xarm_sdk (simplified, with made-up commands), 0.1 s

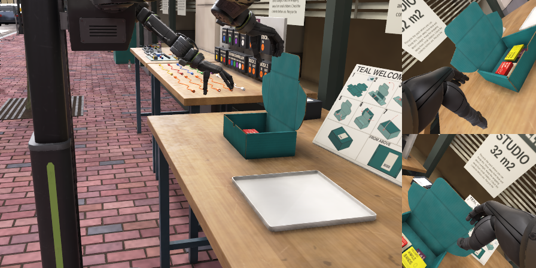R 520 -71 1104, 30 5 -95, 94 17 31, 41, tips 13 13 105, 18 66 106, 3 66 105, -10 66 102, -23 67 92. L 457 219 952, 24 -11 -97, -88 40 -26, 81, tips 13 10 103, 18 -88 105, 3 -90 105, -11 -90 102, -24 -88 86. Base. Camera 22 -1236 1236, 24 93 -29, 97 -24 1
right.set_servo_cartesian([520.4, -70.8, 1104.1, 162.2, 0.1, 100.2])
right.set_gripper_position(428)
right.move_thumb(12.7, 12.9, 104.5)
right.move_index(17.9, 66.3, 105.6)
right.move_middle(3.3, 65.9, 105.1)
right.move_ring(-10.2, 65.6, 102.3)
right.move_little(-23.2, 67.2, 91.5)
left.set_servo_cartesian([457.2, 219.2, 951.5, -164.9, 0.0, -114.7])
left.set_gripper_position(850)
left.move_thumb(12.5, 10.3, 103.2)
left.move_index(17.8, -88.2, 104.6)
left.move_middle(3.0, -89.6, 105.0)
left.move_ring(-11.0, -90.0, 102.4)
left.move_little(-23.7, -87.9, 85.7)
base.move(0.0, 0.0, 0.0)

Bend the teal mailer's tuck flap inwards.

right.set_gripper_position(732)
right.move_thumb(12.7, -5.1, 104.5)
right.move_index(17.9, 83.3, 105.6)
right.move_middle(3.3, 81.9, 106.2)
right.move_ring(-10.2, 78.6, 103.3)
right.move_little(-23.2, 76.2, 90.5)
left.set_servo_cartesian([457.2, 219.3, 951.5, -164.9, 0.0, -114.7])
left.set_gripper_position(848)
left.move_thumb(12.6, 10.3, 103.2)
left.move_index(17.8, -89.1, 104.4)
left.move_middle(3.1, -89.8, 105.0)
left.move_ring(-10.9, -89.5, 102.3)
left.move_little(-23.5, -87.1, 86.2)
